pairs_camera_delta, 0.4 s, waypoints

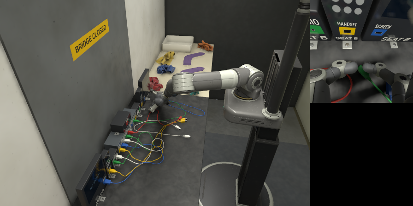R -23 24 1752, -52 42 74, 35 -68 64, 9, tips 0 -20 158, 30 122 160, 0 13 160, -30 118 163. Camera 1047, -3 -82 -58

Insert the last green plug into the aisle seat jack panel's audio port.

position x=+10 y=-17 z=-8 rotation rx=-2.2 ry=-12.8 rz=-5.6 grip=+11 thumb thumb_x=+0 thumb_y=-3 thumb_z=+0 index index_x=+0 index_y=+2 index_z=-2 middle middle_x=+0 middle_y=+8 middle_z=+0 ring ring_x=+0 ring_y=+8 ring_z=-6
